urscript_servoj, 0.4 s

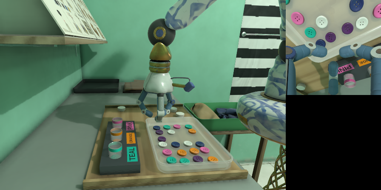R joints -39 42 -37 102 31 46 -49, 525 83 866, 1 -3 -100, 82 58 -1, 25, tips 0 -21 133, 17 10 133, -18 10 132. Torso joints 524. Base. Camera 570 592 1092, 0 -96 -28, -100 0 2
servoj([-0.6790, 0.7349, -0.6524, 1.7837, 0.5463, 0.8054, -0.8503])
rq_move(211)
set_thumb([0.000, -0.021, 0.133])
set_index([0.017, 0.010, 0.133])
set_middle([-0.018, 0.010, 0.132])
set_torso([0.524])
set_base([0.000, 0.000, 0.0000])

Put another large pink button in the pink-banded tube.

servoj([-0.7153, 0.6229, -0.6892, 2.0835, 0.5545, 0.6333, -0.9638])
set_index([0.017, 0.010, 0.132])
